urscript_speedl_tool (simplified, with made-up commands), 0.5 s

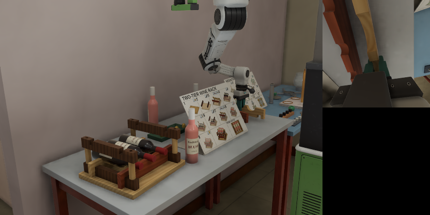R 471 575 1933, 1 100 1, 75 -1 66, 18. Base. Camera 619, -1 27 96, 100 3 0

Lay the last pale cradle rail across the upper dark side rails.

speedl(in_tool([-0.007, -0.087, -0.193, 0.00, 0.00, 0.00]), a=5)
rq_move(255)
set_base([0.000, 0.000, 0.000])
